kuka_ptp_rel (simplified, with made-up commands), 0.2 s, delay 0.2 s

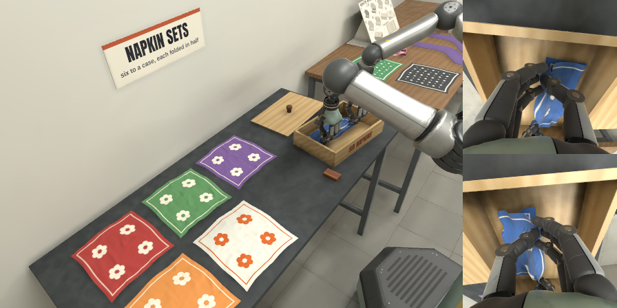R joints 114 14 -124 92 -61 22 -15, 561 -85 67, 0 0 -100, -100 -1 0, 0, tips 0 -9 145, 23 -3 145, 0 8 148, -23 -4 145. L joints 113 17 -124 93 -62 20 -15, 562 102 66, 0 -1 -100, 100 1 0, 0, tips 0 10 145, 23 3 144, 0 -8 148, -23 2 145. Torso joints 651. Base. Camera -99 1053 934, 63 -44 -64, -62 -78 -9

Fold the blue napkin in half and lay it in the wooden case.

R: PTP_REL {A1 1.88, A2 -0.23, A3 0.20, A4 -1.46, A5 -1.31, A6 2.46, A7 -1.46}
L: PTP_REL {A1 2.29, A2 -0.86, A3 -0.58, A4 -1.73, A5 -0.51, A6 3.03, A7 -1.09}
